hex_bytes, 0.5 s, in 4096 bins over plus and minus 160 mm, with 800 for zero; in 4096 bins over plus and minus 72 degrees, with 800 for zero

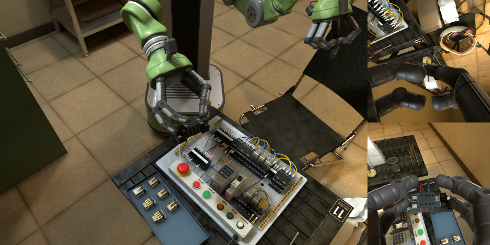R 13 391 343, 41 44 -80, -89 1 -45, 20, tips 18 -20 143, 18 16 143, -18 35 147, -18 -36 147. L 414 430 621, 21 85 -49, 95 -7 30, 0, tips 0 0 147, 18 -11 108, -18 -11 108, -18 11 108. Camera 787, 0 76 65, 100 0 0

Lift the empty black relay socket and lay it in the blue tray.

A00AA2A137CF81C80BD83800800800800800800800800800800800800800800800800800800FFF800800800800800800800800800800800800
